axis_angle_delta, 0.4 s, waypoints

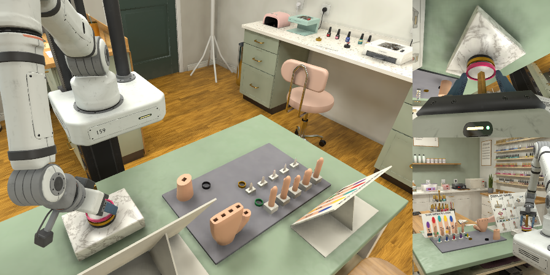R 445 -150 936, -33 41 -85, -77 -64 0, 66. Base. Camera 975 -214 1478, -66 48 -58, 59 81 0

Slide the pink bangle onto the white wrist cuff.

position: 0.0 0.0 -0.7; gripper: 5.6
base: 0.0 0.0 0.0
